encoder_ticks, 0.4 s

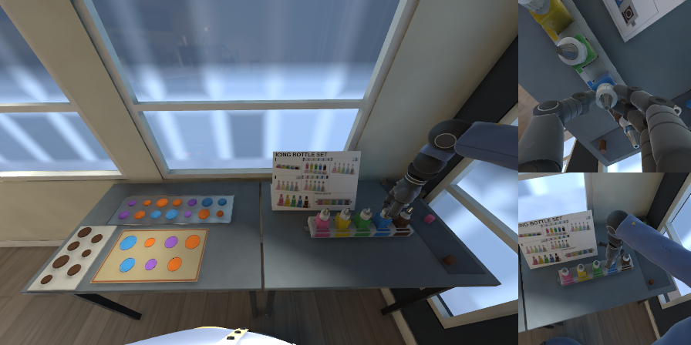R joints 102 60 -109 111 -80 2 165, 680 -414 922, 0 -1 -100, 91 -41 0, 23, tips 0 -23 175, 15 23 177, -15 23 177. Torso joints 703. Base. Camera 138 11 1526, 73 17 -66, 23 -97 -1
3208,2729,805,3316,1138,2069,3922,23,0,-23,175,15,23,177,-15,23,177,703,0,0,2048

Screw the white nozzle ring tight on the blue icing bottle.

3233,2724,771,3316,1153,2079,3923,28,0,-26,176,15,26,177,-15,25,177,702,0,0,2048
